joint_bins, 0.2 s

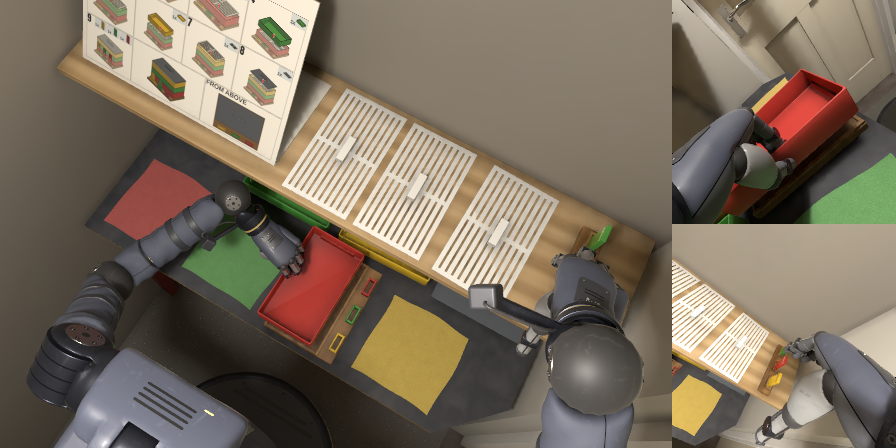R joints -12 136 61 74 117 -99 25, 428 -318 1417, 0 0 -100, 100 0 0, 96, tips 15 -12 123, 21 106 124, 4 106 125, -13 107 122, -28 104 102. L joints 25 27 -28 97 84 -87 -67, 441 87 800, -4 -25 -97, 19 95 -25, 0, tips 15 -41 123, 20 -53 126, 4 -52 124, -12 -50 122, -28 -50 109. Torso joints 653. Base. Camera 158 -168 2115, 31 15 -94, 50 -87 3

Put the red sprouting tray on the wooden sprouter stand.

128 128 128 128 128 128 128 255 128 128 128 128 128 128 128 128 128 128 128 128 128 128 128 130 123 123 122 125 129 125 0 128 128 128 128 128 128 128 128 128 128 128 128 128 128 128 128 128 128 128
